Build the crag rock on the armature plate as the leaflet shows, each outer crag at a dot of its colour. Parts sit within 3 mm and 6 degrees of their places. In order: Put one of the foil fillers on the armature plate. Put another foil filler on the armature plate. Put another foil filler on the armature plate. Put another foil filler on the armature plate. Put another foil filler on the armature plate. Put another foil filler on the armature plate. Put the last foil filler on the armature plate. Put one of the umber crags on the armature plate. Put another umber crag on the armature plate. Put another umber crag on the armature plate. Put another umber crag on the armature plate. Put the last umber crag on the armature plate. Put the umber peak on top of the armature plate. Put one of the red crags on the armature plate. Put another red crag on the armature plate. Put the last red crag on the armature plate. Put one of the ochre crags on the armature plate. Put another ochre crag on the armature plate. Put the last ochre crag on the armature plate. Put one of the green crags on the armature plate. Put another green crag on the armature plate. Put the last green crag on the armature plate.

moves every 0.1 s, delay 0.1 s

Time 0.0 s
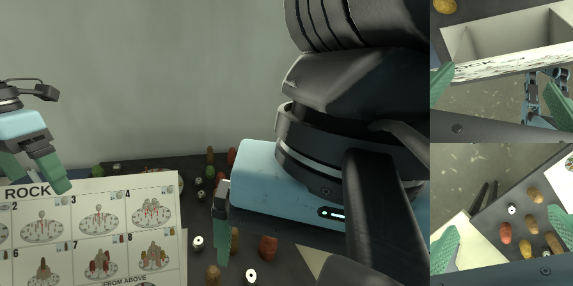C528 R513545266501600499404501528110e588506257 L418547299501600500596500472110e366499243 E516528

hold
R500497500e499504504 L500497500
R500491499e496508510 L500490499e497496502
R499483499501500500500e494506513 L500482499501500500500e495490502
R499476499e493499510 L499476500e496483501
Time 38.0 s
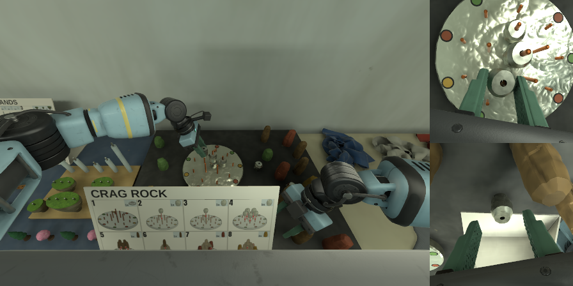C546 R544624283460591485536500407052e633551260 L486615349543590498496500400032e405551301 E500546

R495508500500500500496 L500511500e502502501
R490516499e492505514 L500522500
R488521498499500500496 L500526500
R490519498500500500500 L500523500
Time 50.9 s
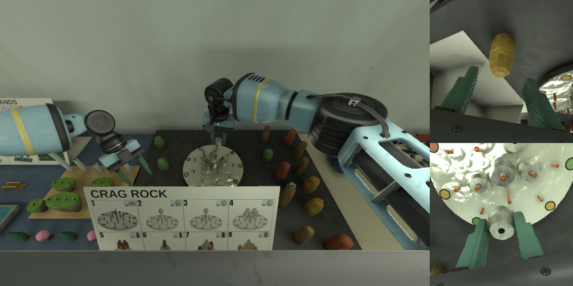C546 R498610356501600500401501516031e554545306 L434614316539587468563500578056e369539276 E500546

R497500501
hold
hold
R499502496
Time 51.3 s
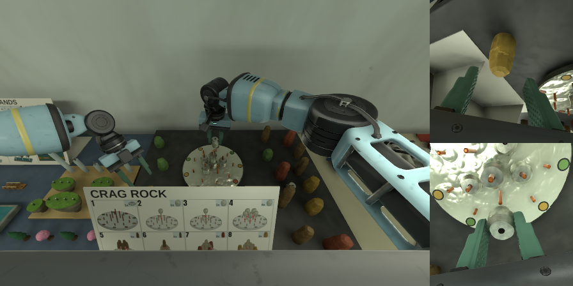C546 R497610357500600500401500516031e553545306 L434614316539587468563500578056e369539276 E500546

R498504493
R499504493
R499504496
R499505498
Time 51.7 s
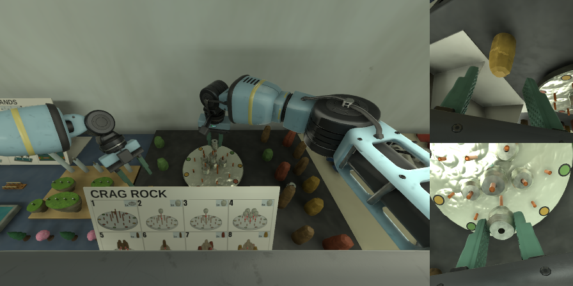C546 R496612354500600500401500516031e555545306 L434614316539587468563500578056e369539276 E500546

R500505499
R500507500
R500509500
R500506500
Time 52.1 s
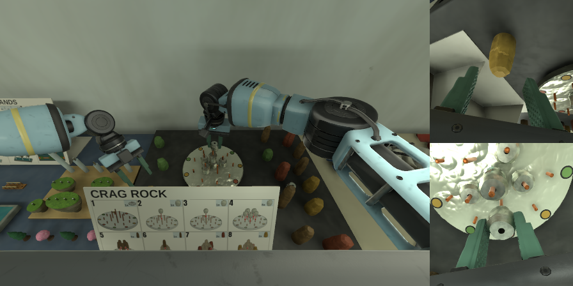C546 R496614354500600500401500516031e555546306 L434614316539587468563500578056e369539276 E500546

hold
hold
hold
R500511500
R500522500
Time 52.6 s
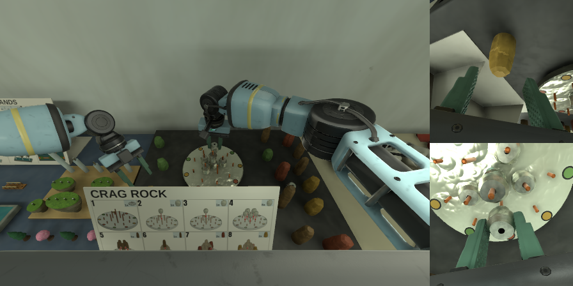C546 R496615354500600500401500516031e554547306 L434614316539587468563500578056e369539276 E500546

R500527500
R500523501
R500518500
R500511500
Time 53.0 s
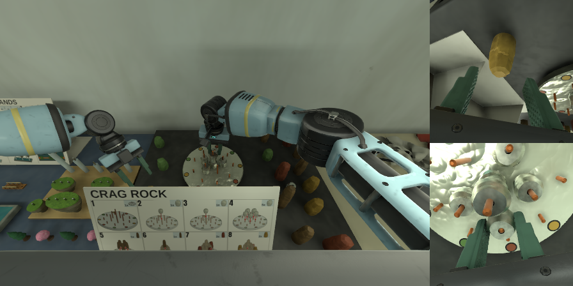C546 R496625354500600500401500516032e553553305 L434614316539587468563500578056e369539276 E500546

R500505500
R500503500500500500510
R500501500500500500505
hold
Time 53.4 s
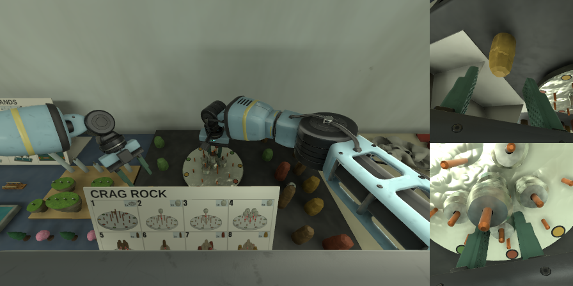C546 R496629354500600500401500516039e552555305 L434614316539587468563500578056e369539276 E500546

hold
R500497500
R501485500
R503471499501500500516
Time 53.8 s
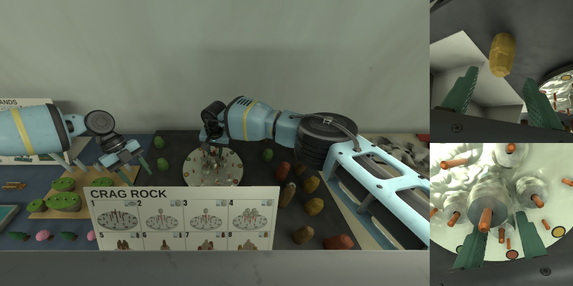C546 R496628354500600500401500516036e552555305 L434614316539587468563500578056e369539276 E500546

R510463495501501500500e521473503
R519462490501502500500
R532469485501502500500
R542479479502502500500
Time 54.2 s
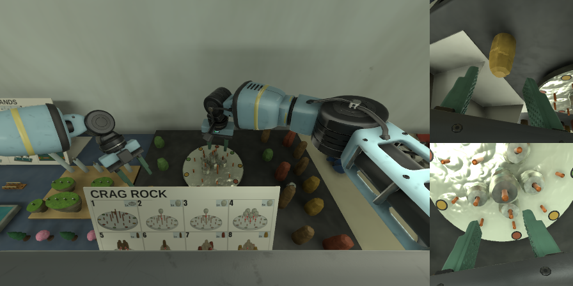C546 R501614352501600502402500517052e561544306 L434614316539587468563500578056e369539276 E500546

R550490475502502500500
R554498473502503499500
R554504473502503499500
R554509474502503499500
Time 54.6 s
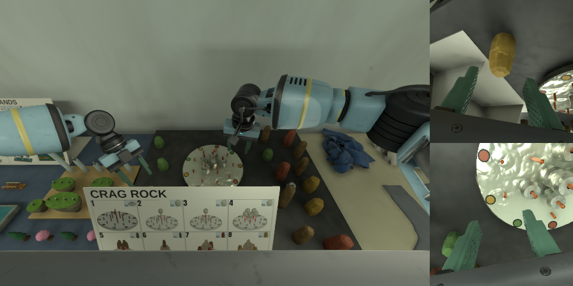C546 R521608342501600506402500521052e586539301 L434614316539587468563500578056e369539276 E500546

R554513474502503499500
R554515474503503499500e548502469
R553517474503503499500e545503466
R551518475502502499500e541506464
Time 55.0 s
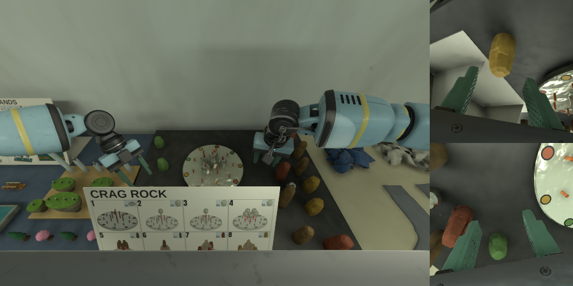C546 R544613330502599510403500525052e609539289 L434614316539587468563500578056e369539276 E500546

R547520477501502499500e535508465
R541519480501502499500
R530516485
R521512491
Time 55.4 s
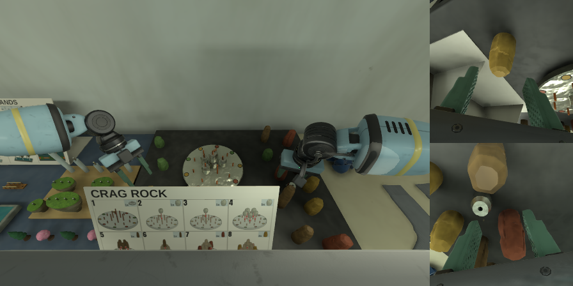C546 R564621320503599513404500528052e624543274 L434614317539587468563500578056e369539277 E500546

R510507496
hold
R500500500
R500500500501501500500
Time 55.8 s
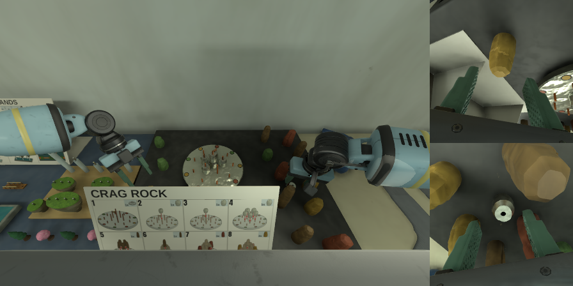C546 R570624318504599513404500528052e628544270 L434614317539587468563500578056e369539277 E500546

hold
R500500500500500500500
hold
R500502500500500500496
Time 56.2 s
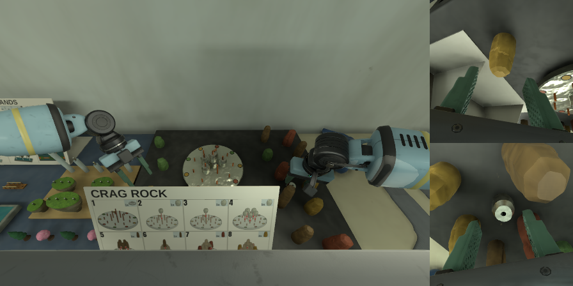C546 R570624318504599513404500529052e628544270 L434614317539587468563500578056e369539277 E500546

R499513501
R498524502500500500496
R498523502
R500516502
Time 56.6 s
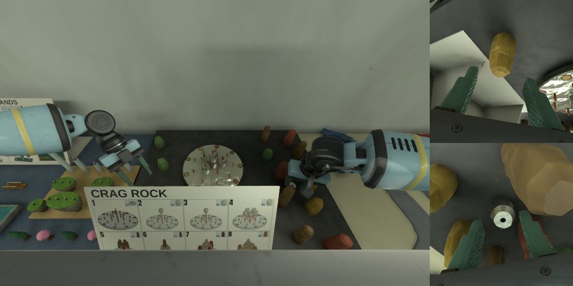C546 R569630318504599513404500529045e627547271 L434614317539587468563500578056e369539277 E500546

R501509501
R500505500
hold
hold
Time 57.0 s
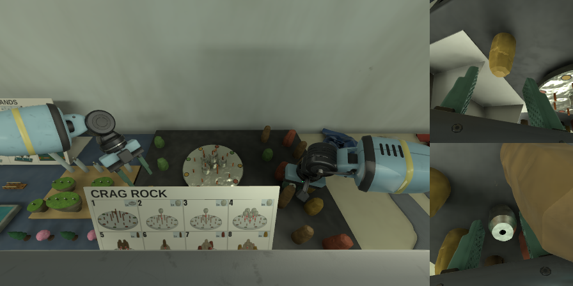C546 R569634319504599513404500529045e626549272 L434614317539587468563500578056e369539277 E500546

R500500501500500500496
hold
R500500500500500500496
R500500500500500500496
